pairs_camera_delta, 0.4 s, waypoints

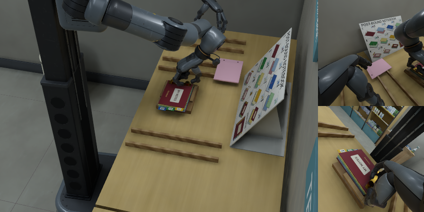R 112 -90 1944, 3 74 67, -100 7 -3, 15, tips 17 25 107, 26 68 109, 6 43 75, -13 40 67. L 207 -332 2042, -23 93 29, -90 -32 29, 96, tips 17 12 122, 29 -105 124, 6 -107 125, -18 -107 121. Base. Camera 1288, -2 -74 -67

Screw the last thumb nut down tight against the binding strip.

R: position x=-1 y=-1 z=+1 grip=-11 thumb thumb_x=+0 thumb_y=+8 thumb_z=+0 index index_x=+0 index_y=-5 index_z=+0 middle middle_x=+0 middle_y=+0 middle_z=+0 ring ring_x=+0 ring_y=+0 ring_z=+0 | L: position x=+0 y=+0 z=+0 rotation rx=+0.0 ry=+0.1 rz=-0.1 thumb thumb_x=+0 thumb_y=+1 thumb_z=+0 index index_x=+0 index_y=+0 index_z=+0 middle middle_x=+0 middle_y=-1 middle_z=+0 ring ring_x=+0 ring_y=+1 ring_z=+0
